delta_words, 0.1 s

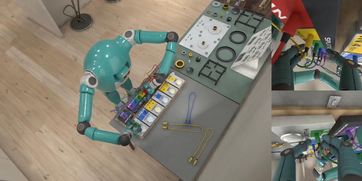R -191 1422 496, 21 70 68, -87 -18 46, 28, tips 0 -23 146, 12 22 146, -12 23 147. L -159 1423 717, -71 64 -27, 51 20 -84, 51, tips 0 34 145, 12 -36 146, -12 -33 146. Base. Camera 1475, -12 87 48, 99 13 0

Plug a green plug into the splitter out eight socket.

R down 1 tipaway 0 close 1t500499500i500500500m500500500 L right 0 tipaway 0 open 1t500500500i500500500m500498499 B500500500
